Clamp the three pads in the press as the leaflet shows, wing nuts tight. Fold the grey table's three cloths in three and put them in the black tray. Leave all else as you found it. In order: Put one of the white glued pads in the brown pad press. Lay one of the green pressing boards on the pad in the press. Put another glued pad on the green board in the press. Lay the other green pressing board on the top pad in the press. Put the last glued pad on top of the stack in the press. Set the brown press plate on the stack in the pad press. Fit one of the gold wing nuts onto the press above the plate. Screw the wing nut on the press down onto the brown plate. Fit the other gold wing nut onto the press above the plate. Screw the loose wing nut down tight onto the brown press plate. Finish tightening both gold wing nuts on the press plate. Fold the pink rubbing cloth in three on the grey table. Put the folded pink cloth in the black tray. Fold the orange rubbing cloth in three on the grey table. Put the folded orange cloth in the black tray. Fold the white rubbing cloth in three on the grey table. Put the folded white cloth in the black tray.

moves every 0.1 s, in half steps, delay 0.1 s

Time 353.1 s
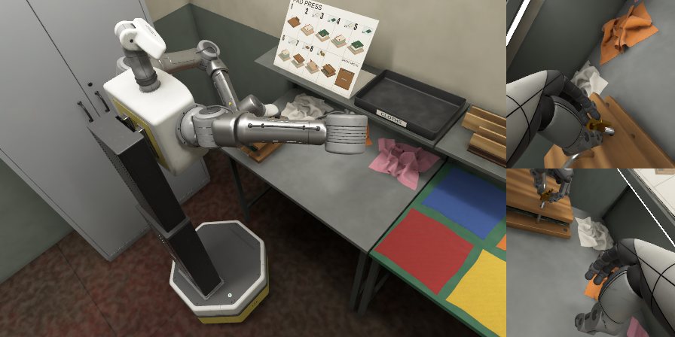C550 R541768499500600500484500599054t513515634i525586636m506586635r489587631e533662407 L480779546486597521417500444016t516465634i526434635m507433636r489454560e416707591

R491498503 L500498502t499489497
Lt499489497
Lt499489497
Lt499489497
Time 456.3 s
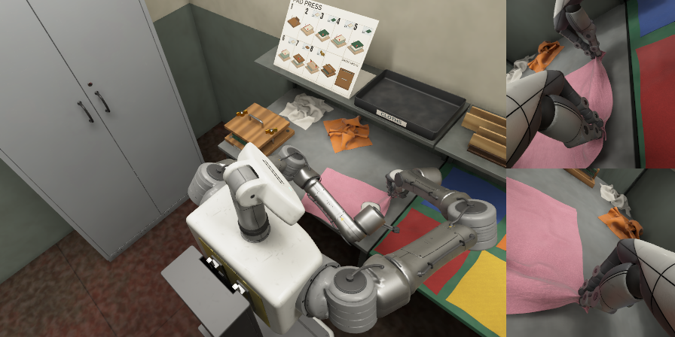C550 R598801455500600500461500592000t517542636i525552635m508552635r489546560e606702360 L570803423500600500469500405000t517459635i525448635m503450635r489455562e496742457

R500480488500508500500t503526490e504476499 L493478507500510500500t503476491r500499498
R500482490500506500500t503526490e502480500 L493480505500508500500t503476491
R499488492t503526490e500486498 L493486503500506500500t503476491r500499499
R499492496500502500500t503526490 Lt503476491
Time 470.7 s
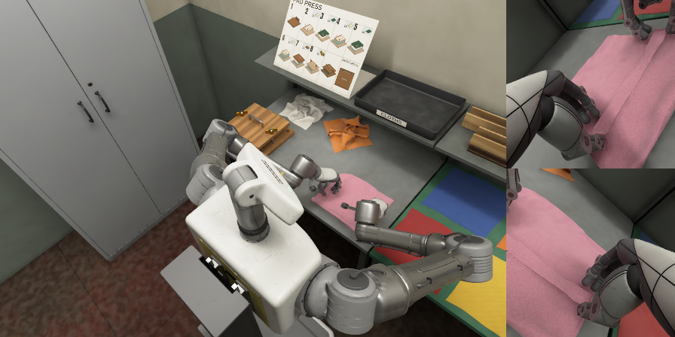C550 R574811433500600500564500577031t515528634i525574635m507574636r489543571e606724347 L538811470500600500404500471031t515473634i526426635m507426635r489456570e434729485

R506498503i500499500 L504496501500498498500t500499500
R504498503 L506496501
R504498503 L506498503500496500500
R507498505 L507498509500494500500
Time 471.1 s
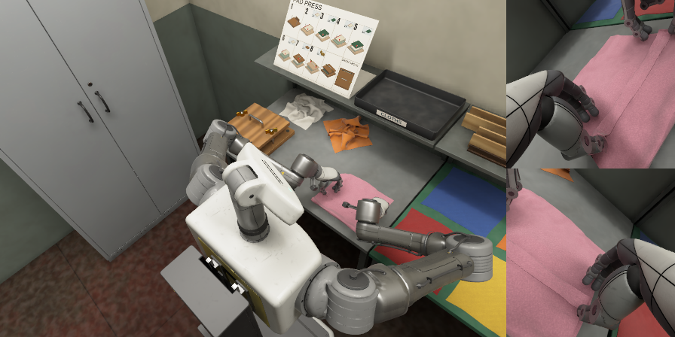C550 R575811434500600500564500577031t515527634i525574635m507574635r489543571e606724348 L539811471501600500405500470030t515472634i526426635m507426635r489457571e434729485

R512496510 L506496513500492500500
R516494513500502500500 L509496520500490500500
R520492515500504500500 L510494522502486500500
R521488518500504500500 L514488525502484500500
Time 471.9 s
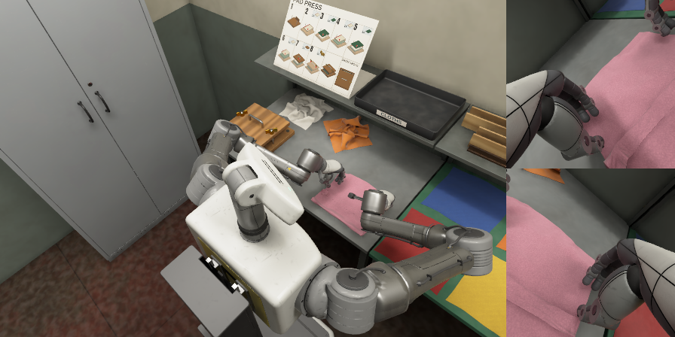C550 R582807441500600499567501574031t515527634i525574635m507574635r489543571e606720351 L544807480500600499412500452030t515472634i526426635m507426635r489457571e439729485

R521472522502504498500e499482516 L521472520502482500500
R523480522502504500500 L525478522502482500500
R526488525500506500500 L527486523500482500500
R526494525 L527494523500484500500
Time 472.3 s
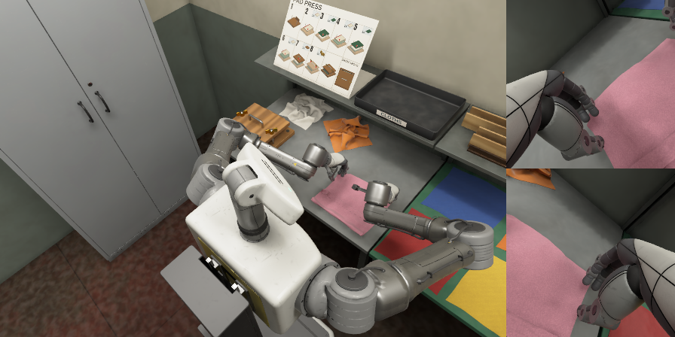C550 R586803446500600500569500573031t515527634i525574635m507574635r489543571e606717353 L548803484500600500419500442030t515472634i526426635m507426635r489457571e442728485

R523500522500504500500 L525498520502488500500
R519500519 L523500518502490500500e533502495
R517500517 L520500515500490500500e529502495
R516500515502502498500 L516502511500492500500e525504494
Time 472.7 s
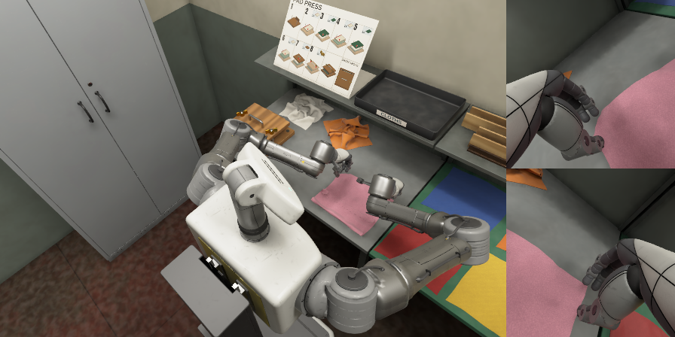C550 R592803451500600499571501571031t515527634i525574635m507574635r489543571e604716357 L554803490500600500426500433030t515472634i526426635m507426635r489457571e449729484

R512500510 L513500508502494498500e521506495
R506498503500502500500 L507498505502496498500
hold
hold
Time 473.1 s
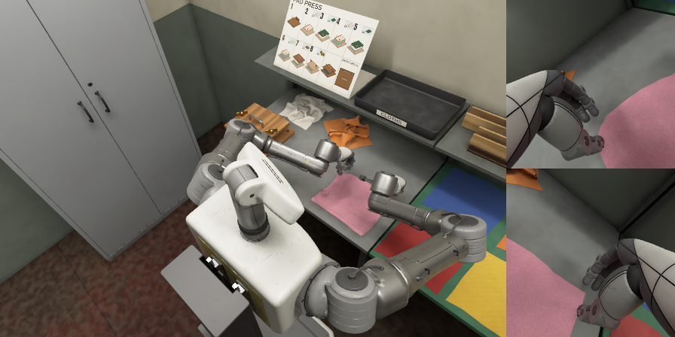C550 R594803453500600500572500570031t515527634i525574635m507574635r489543571e603717358 L557803492500600500428500430030t515472634i526426635m507426635r489457571e451730484

hold
R505496493500496500500 L492498488500508498500t500503500i500498500m500497500
R514494488500492500500 L483496481503516496500t499506500i500494500m500494500
R519492485500490500500 L474494473503522494500t499509500i500491500m500491500
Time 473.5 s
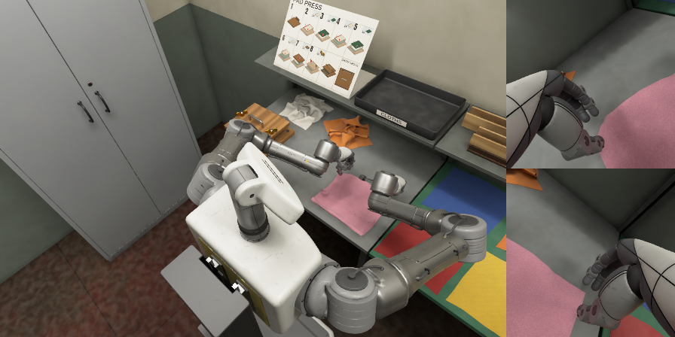C550 R595803453500600499571500571031t515527634i525574635m507574635r489543571e604716356 L556803490501600500426501433033t515474634i526425635m507425635r489457571e449730484

R519490483502488500500 L469494468503524494500t498510500i500489500m500490500
R521490483502486500500e516480478 L466496464503528494500t498509500i500491500m500491500
R526490480500486500500e516478478 L464496463503532492500
R526488480500486500500 L464496463503532492500
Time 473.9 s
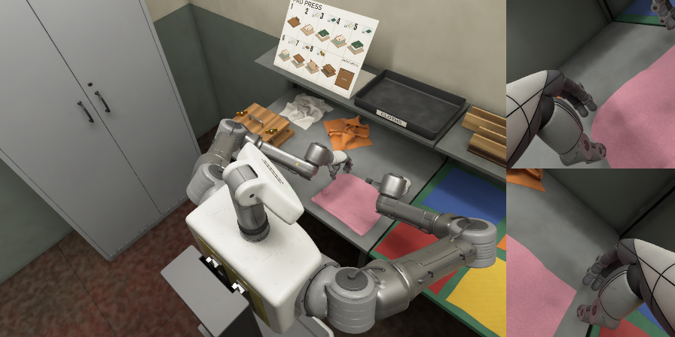C550 R599801450500600500564500577031t515527634i525574635m507574635r489543571e608712352 L550802484506600503415506448056t513485634i526413635m507413635r489457571e439729485

R524490480500486500500 L464494463503532492500
R523490482500486500500 L462496461503532492500
R521492483500486500500 L464498461503530492500
R519492483500488500500 L465510466501524494500e466498496
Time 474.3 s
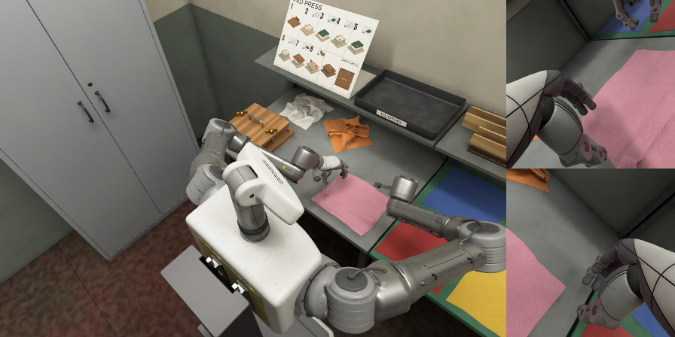C550 R603800447500600500557500582031t515527634i525574635m507574635r489543571e610710347 L543802478511599504407512466059t512486634i526412635m507411635r489457571e431728485

R517494483500488500500 L471518469501518494500e473508493
R517496485500490500500 L474524471501514496500
R514496488500490500500 L480524474501510496500
R514494490500492500500 L485522479501508496500
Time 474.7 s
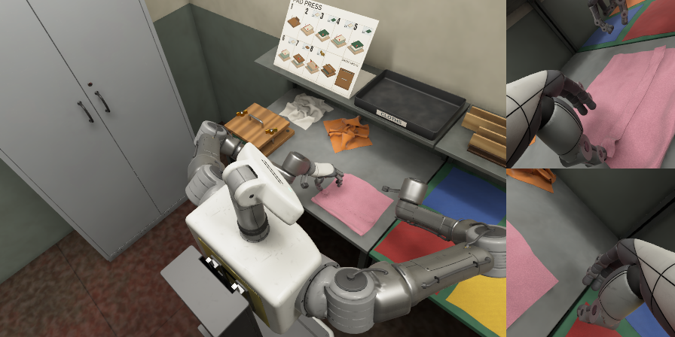C550 R608799444501600500549500587031t515527634i525574635m507574635r489543571e612707343 L537806471516599503403516481059t512487634i526412635m507411635r489457571e423730483

R512494490502494502500 L487522484
R508496489502494502500 L492518488
R506498491500494500500 L497514493
L500508498500502500500
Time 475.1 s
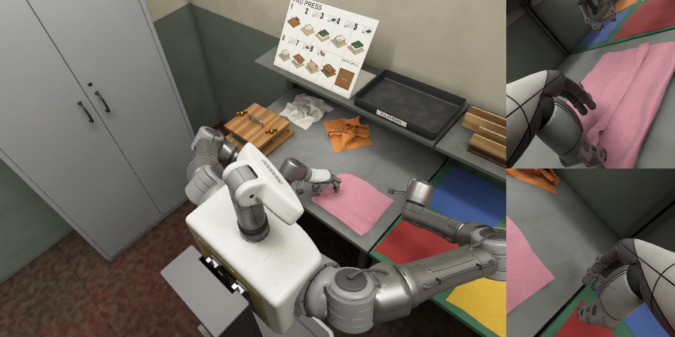C550 R610798442500600500544500590031t515527634i525574635m507574635r489543571e613706341 L535810468517598503403517484059t512487634i526412635m507411635r489457571e421734481

hold
hold
hold
hold
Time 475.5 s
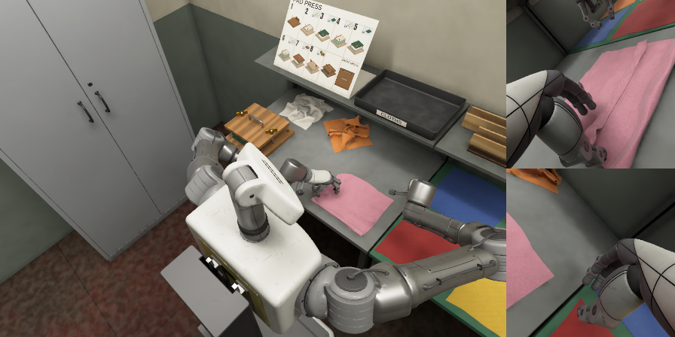C550 R610798442500600500543500590031t515527634i525574635m507574635r489543571e613706341 L535811468517598503403517485059t512487634i526412635m507411635r489457571e421734481

L507498497
R500498498 L512500498500502500500
L518502501500506500500
L522502504500508500500
L523500506500510502500
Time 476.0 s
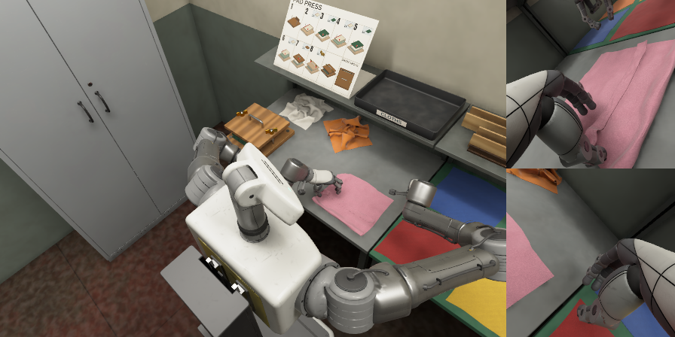C550 R610798442500600500543500590031t515527634i525574635m507574635r489543571e613706341 L538811468517598502402517487059t512487634i526412635m507411635r489457571e425734482

L524500504500510502500
L526498504500512502500
L526498500500512502500
L525498496500510502500
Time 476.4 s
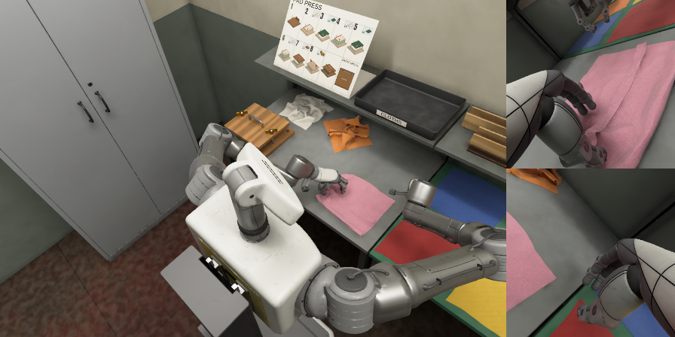C550 R610798442500600500543500590031t515527634i525574635m507574635r489543571e613706341 L543811470516599501401516495059t512487634i526412635m507411635r489457571e432730484

L524498490500510500500
L521498485500510500500
L521498485500510502500
L521498483500508502500
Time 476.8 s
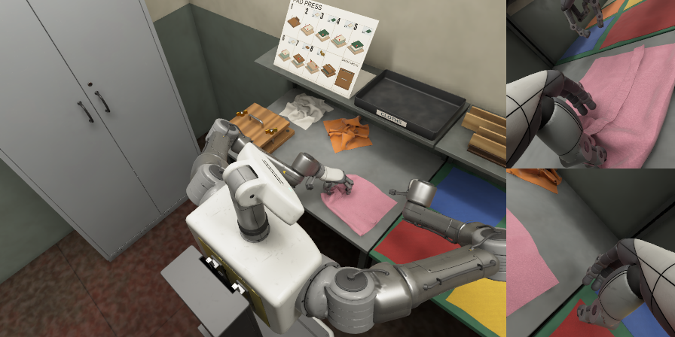C550 R610798442500600500543500590031t515527634i525574635m507574635r489543571e613706341 L548812468515599499401515502059t512487634i526412635m507411635r489457571e438728486

L521498481500508500500t500500499
L519498481
L517498481500504500500
L518498479
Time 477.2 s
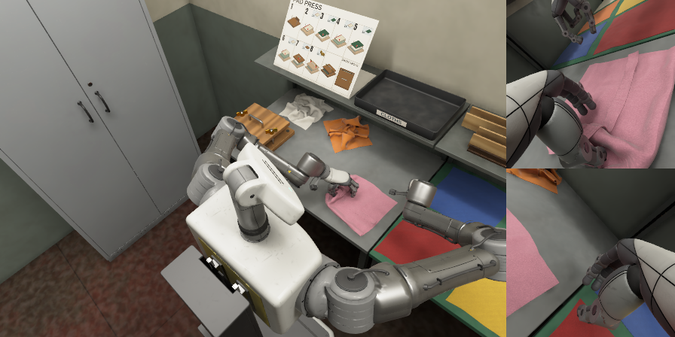C550 R610798442500600500543500590031t515527634i525574635m507574635r489543571e613706341 L552812464514599499401514507059t512487633i526412635m507411635r489457571e443728486

L518498479500502500500t500500501
L517498481
L517498481502502500500
L515498482e527496498
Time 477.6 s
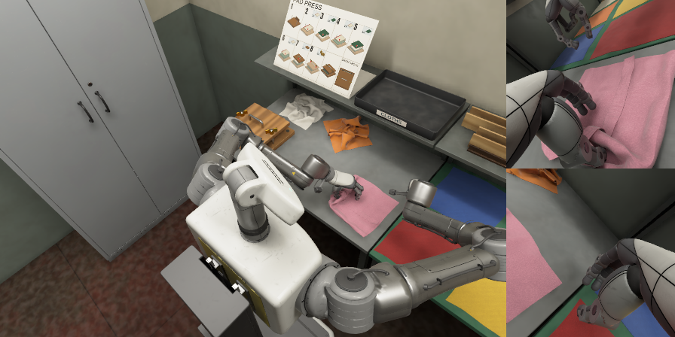C550 R610798442500600500543500590031t515527634i525574635m507574635r489543571e613706341 L556812460514599498401514508060t512488634i526412635m507411635r489457571e448729485

L513498484500502500500t500499500e525498498
L513498484e519502497
L511498486e517504497
L505498493
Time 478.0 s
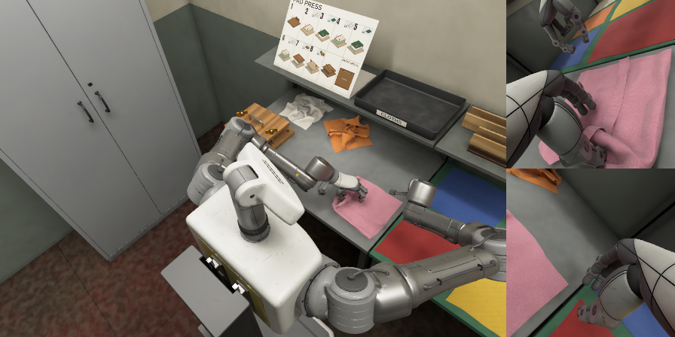C550 R610798442500600500543500590031t515527634i525574635m507574635r489543571e613706341 L559812457514599498401514510060t512487634i526412635m507411635r489457571e451729485

hold
hold
hold
L496500501
L491500507
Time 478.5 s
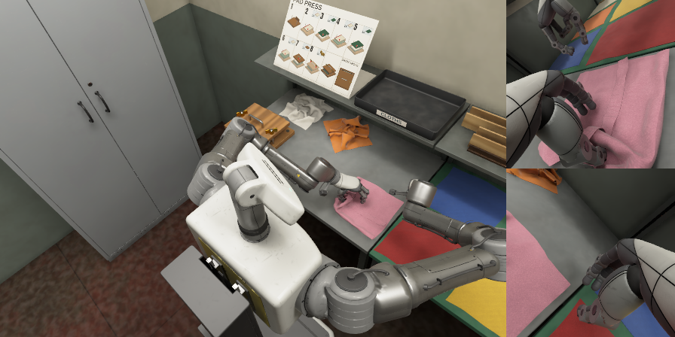C550 R610798442500600500543500590031t515527634i525574635m507574635r489543571e613706341 L559812457514599498401514510059t512487634i526412635m507411635r489457571e451729485

L486500512
L482500513t500500499
L477500516500498500500
L475500518
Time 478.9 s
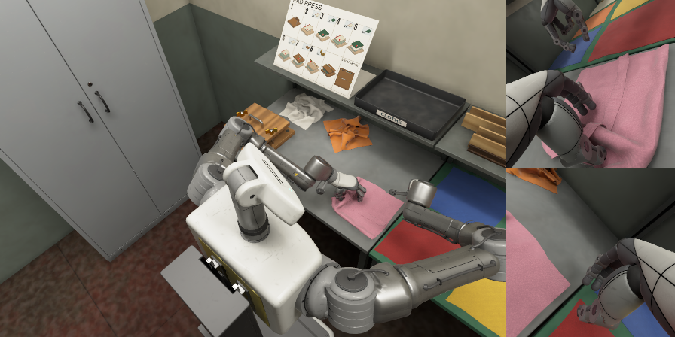C550 R610798442500600500543500590031t515527634i525574635m507574635r489543571e613706341 L557812459514599498401514509058t513486634i526412635m507411635r489457571e449728485

L474498520500496500500t500501500
L475498518
L473498518500496498500
L471498517500494498500
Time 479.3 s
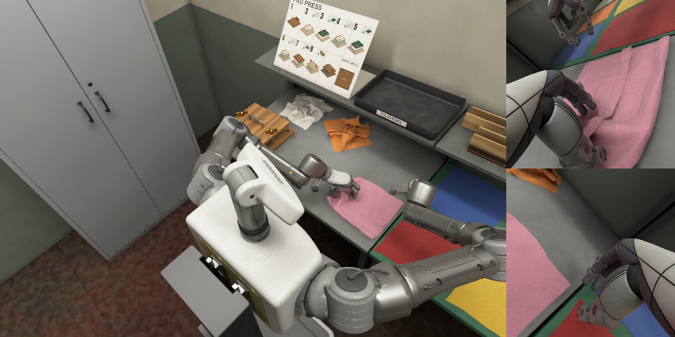C550 R610798442500600500543500590031t515527634i525574635m507574635r489543571e613706341 L551812464514599499401514507059t513487633i526412635m507411635r489457571e442727486

L469500515500492500500
L469500513500490500500t500501501
L468500509500488500500
L468498509500488500500
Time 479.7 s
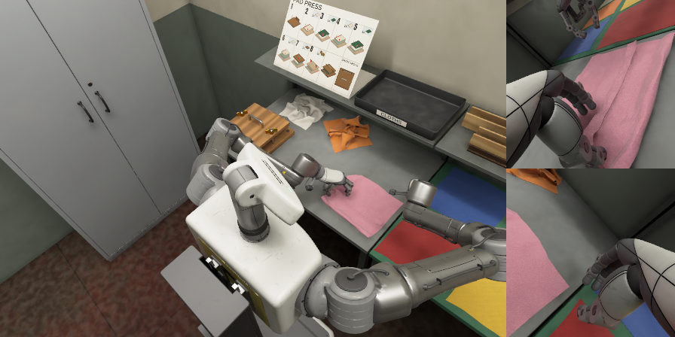C550 R610798442500600500543500590031t515527634i525574635m507574635r489543571e613706341 L545812467514599500401514500059t513486634i526412635m507411635r489457571e434729485

L467500505500488500500
L469500501500488500500
L472500499502488500500
L474500496502490500500
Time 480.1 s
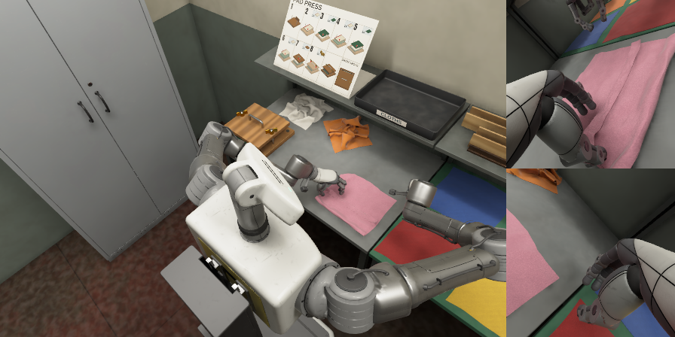C550 R610798442500600500543500590031t515527634i525574635m507574635r489543571e613706341 L538812468514599501401514491059t512486634i526412635m507411635r489457571e427731484

L477500494500492500500
L481500495500492500500
L488500498t500502499
hold
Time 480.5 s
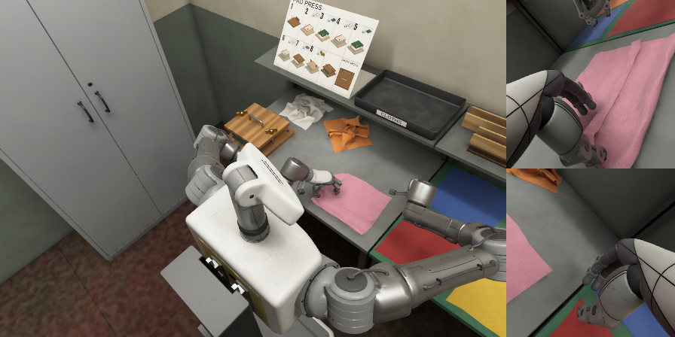C550 R610798442500600500543500590031t515527634i525574635m507574635r489543571e613706341 L535812468514599502402514486058t513486634i526412635m507411635r489457571e423732482

hold
hold
L502496500500496498500
L504492501500492498500
L513494496t500500501e516504501
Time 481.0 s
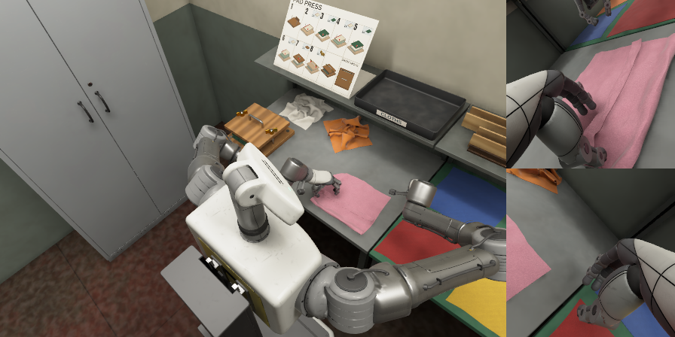C550 R610798442500600500543500590031t515527634i525574635m507574635r489543571e613706341 L535812468514599502402514485060t512488633i526412635m507411635r489457571e423733482

L522496491500498498500e526502502
L523498498500492498500t500499500e523512498
L515498507500486498500t500499500e513518492
L509496510e511514494
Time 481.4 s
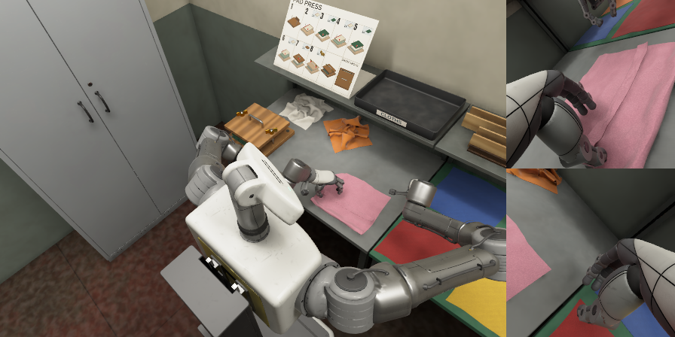C550 R610798442500600500543500590031t515527634i525574635m507574635r489543571e613706341 L539811468515599503403515479060t512487634i526412635m507411635r489457571e426735481

L507494505e508504499
L506492503500498500500e510498504
L507488505e511492506
L509488506
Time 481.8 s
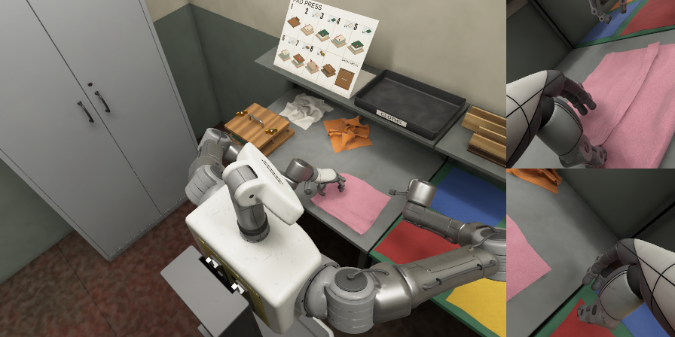C550 R610798442500600500543500590031t515527634i525574635m507574635r489543571e613706341 L540810470515599503404515476059t512487634i526412635m507411635r489457571e427735482

L509488508
L511492508
L513496508
L515500507
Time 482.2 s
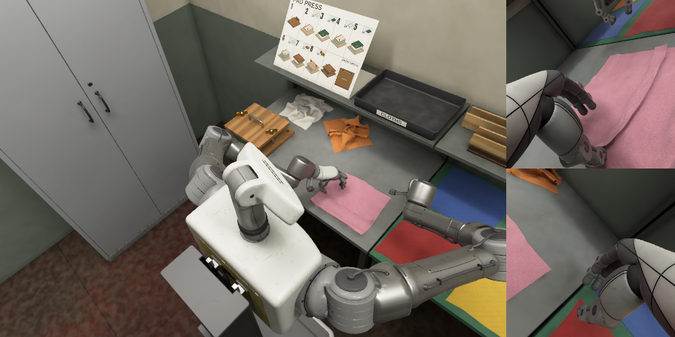C550 R610798442500600500543500590031t515527634i525574635m507574635r489543571e613706341 L543809472515599503404515475059t512487634i526412635m507411635r489457571e430734482

L515502509
L514504511
L514504513
L516504511
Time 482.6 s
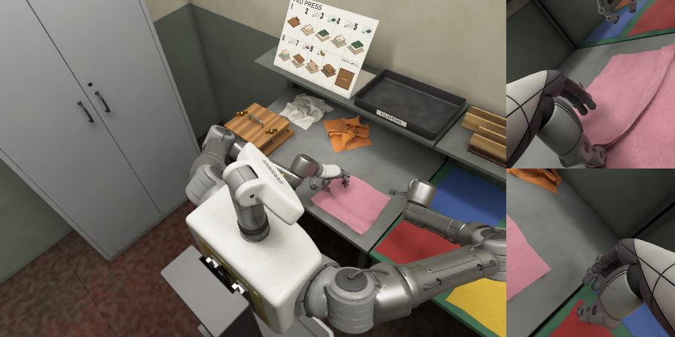C550 R610798442500600500543500590031t515527634i525574635m507574635r489543571e613706341 L546809474515599503404515476059t512487634i526412635m507411635r489457571e432734483

L517502509
hold
hold
hold
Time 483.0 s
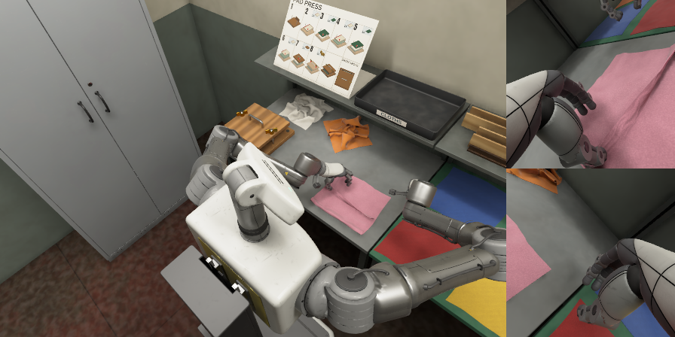C550 R610798442500600500543500590031t515527634i525574635m507574635r489543571e613706341 L549810476515599503404515476059t512487634i526412635m507411635r489457571e435734483

hold
L500498498
hold
hold
hold
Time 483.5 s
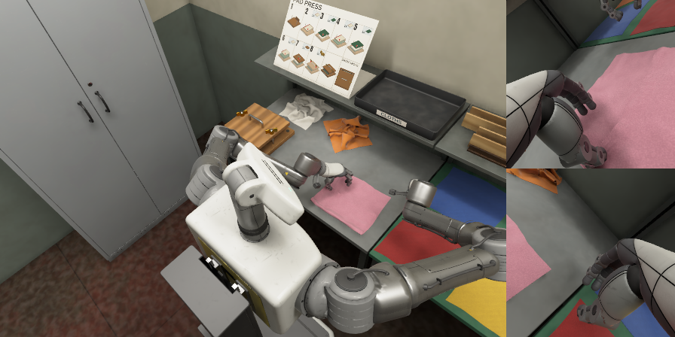C550 R610798442500600500543500590031t515527634i525574635m507574635r489543571e613706341 L549810476515599503404515476059t512487634i526412635m507411635r489457571e435734483

hold
R491500505500502500500 L501492504500498502500t501497500i500504500m500503500
R484504510500504500500 L505488509499494504500t501493500i500507500m500507500
R477508514500504500500 L510484514499490506500t502490500i500510500m500510500
R475510518500504500500e487514528 L512482514499488508500t502489500i500511500m500511500
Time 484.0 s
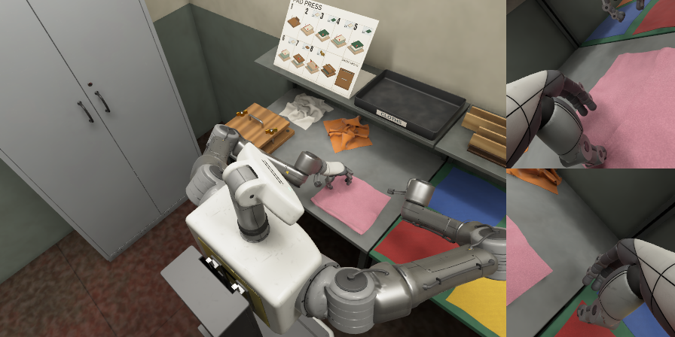C550 R609799443500600500545500589031t515527634i525574635m507574635r489543571e612708343 L549809477513599503405514473050t513483634i526417635m507416635r489457571e437732484

R470510521500506500500e484516532 L515482519499486508500t501491500i500505500m500505500
R470510523500506500500e484516534 L517486521497486508500t500497500i500504500m500505500
R468512523500506500500e482522534 L519496521497484508500t500498500i500502500e540486505
R468512523500508498500e480524533 L521502522499484506500t500497499i500504499
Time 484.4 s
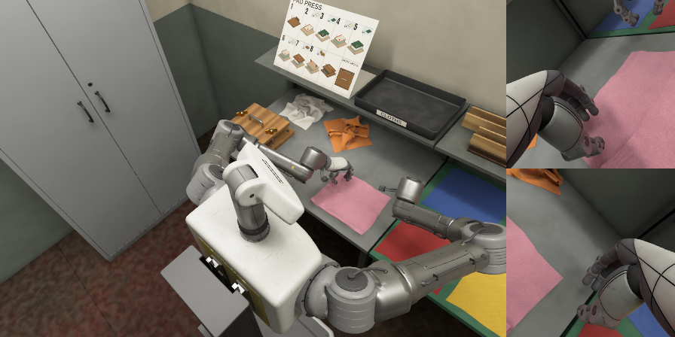C550 R603801447500600499548501588031t515527634i525574635m507574635r489543571e610710347 L552807481508600502407508464033t515474634i526424635m507424635r489457571e441730485

R470514523502508498500e479526531 L519504521499484506500t500500501i500501500
R472518520502506500500 L517504519499486506500t500498500i500501500m500501500
R477518518500504500500 L517502517497488506500t500492499i499504500m500504499r500500498
R479518517500504500500 L516504515499488504500t500499500i500499500m500499500r500500501
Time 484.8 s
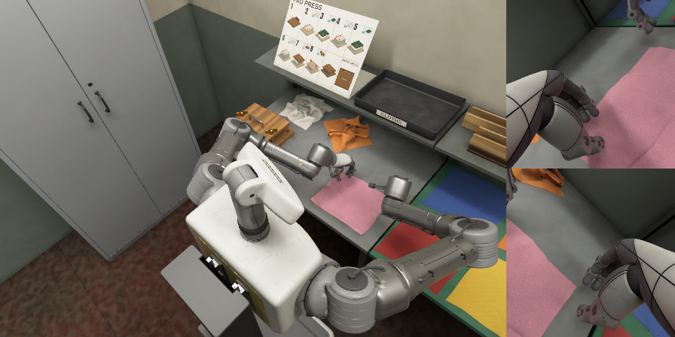C550 R597805453500600500553500585031t515527634i525574635m507574635r489543571e605716354 L556808486503600501412503453029t515472634i526427635m507427635r489457571e449728485

R481516515500504500500 L514506513499490504500t500502500i500498500m500499500r500500501
R484516511500504500500 L509508510500492502500
R491514507 L505510505500494502500
R493514503502502498500 L502510500
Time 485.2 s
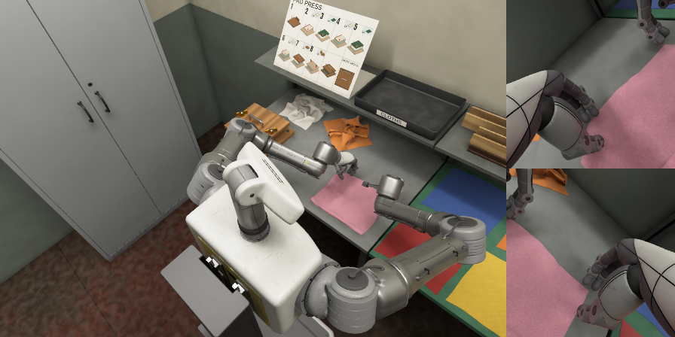C550 R593809456500600499555501584031t515527634i525574635m507574635r489543571e602719358 L559810489501600500415500447029t515472634i526426635m507427635r489457572e453730484

R498512500 L500510500
R498512498 L500508498
R498510498500500500500 L500508498
R498508498 L498506498
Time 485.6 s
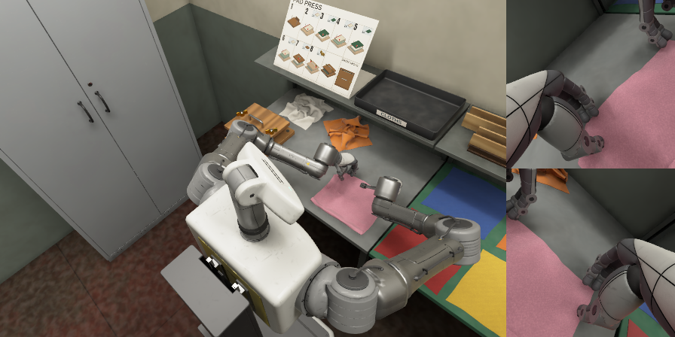C550 R593812457500600500556500583031t515527634i525574635m507574635r489543571e601722358 L559812490500600500415500447030t515472634i526426635m507427635r489457572e454731483

R500506498 L498506498
R498506498 L500506498
R498504498
hold
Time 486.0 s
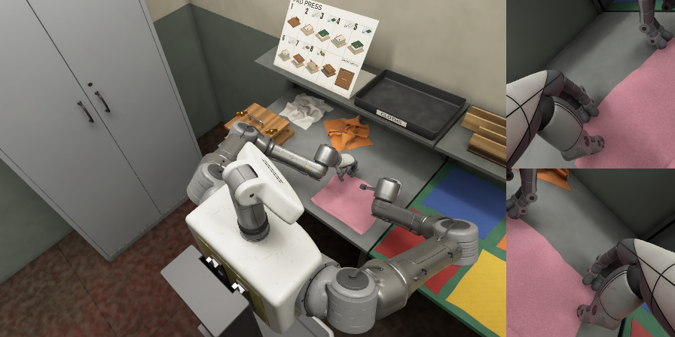C550 R593813457500600500556500583030t515527634i525573635m507574635r489543571e601723358 L559813490500600500415500447030t515473634i526427635m507427635r489457572e454732482

hold
R497502495t500501500i500499500m500498500 L495504495t500498500i500500501m500501500
R493504493t501504500i500495500m500495500e499498504 L493504491t501495500i500504500m500504500
R491504490 L491504490
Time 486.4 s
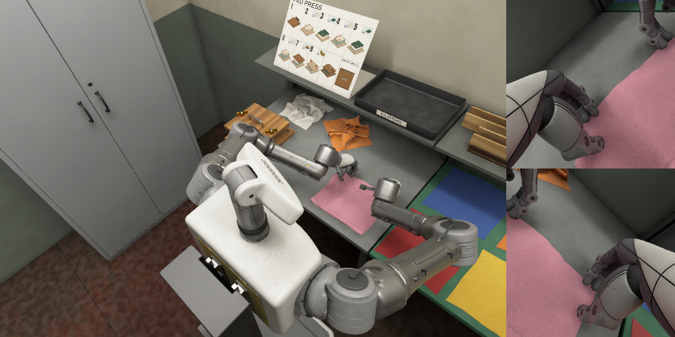C550 R593813457500600500556500583029t515528634i525573635m507573635r489543571e601723358 L559813489500600500415500447029t515471634i526426636m507427635r489457572e453732482

R491504490t500503500i500495500m500495500 L491504490t501496500i500506500m500504500
R493504491t500503500i500495500m500495500 L491504492t500497500i500504500m500504500
R493504491m500495500 L491504490t500497500i500504500m500504500
R493504491t500502501i500495500m500495500 L491504490t500497500i500505500m500504500
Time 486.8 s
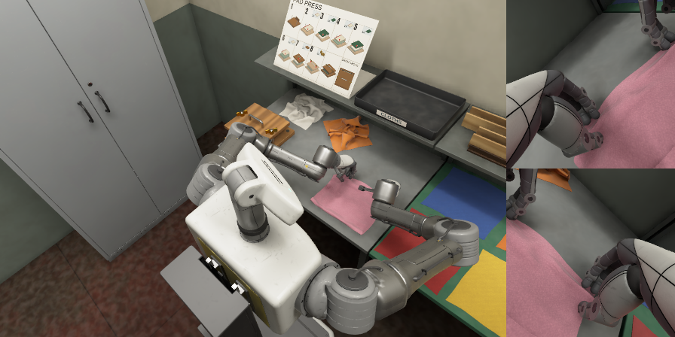C550 R591813456501600500556499583017t516533634i525566635m507566635r489543571e601723358 L558813488501600500415500447017t516466634i526432635m507433635r489457572e452733483

R493504491t500502501i500496500m500495500 L491504492t500497500m500504500
R495504493t500503500i500496500m500495500 Lt500497500i500504500m500504500
Rt501504500i500495500m500495500 Lt500497500i500505500m500504500
Rm500495500 Lt500497500i500505500m500504500
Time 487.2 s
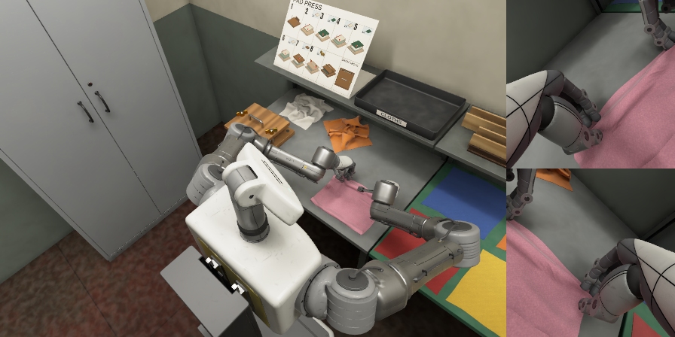C550 R590813455500600500556500583007t516537634i525561635m507560635r489543571e601723357 L557813487501600500415501447009t516462634i526437635m507438635r489457572e451733483

Rt501503500i500495500m500495500 Lt500497500i500505500m500504500
Rt501504500i500495500m500495500 Lt500497500i500505500m500504500
Ri500495500m500495500 Lt501497500i500505500m500504500
Rt501505500i500495499m500495500 Lt501496500i500505499m500504500
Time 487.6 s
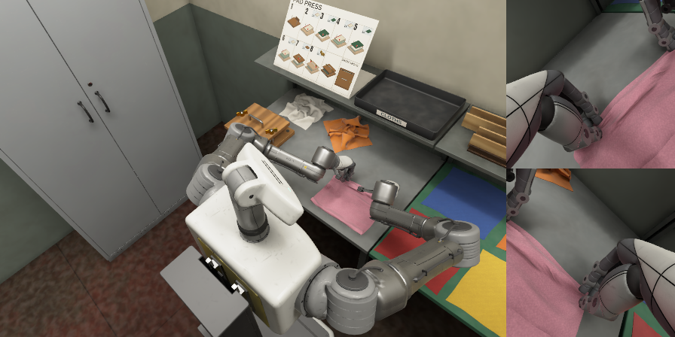C550 R590813455500600500556500583000t517539635i526555636m507555636r489543571e601723357 L557813487501600500415500447001t517460634i526443636m507442635r489457572e451733483

Rt500503499i500498499m500498499 Lt501495500i500506499m500505500
Rt501511497i498495498m499495497r500500499 Lt501494500i499502500m500505500
Rt502519493i497491497m499491495r500500497 Lt501493498i498504499m500503499
Rt503523491i497489496m498489494 Lt502484495i497508497m499507497r500500497
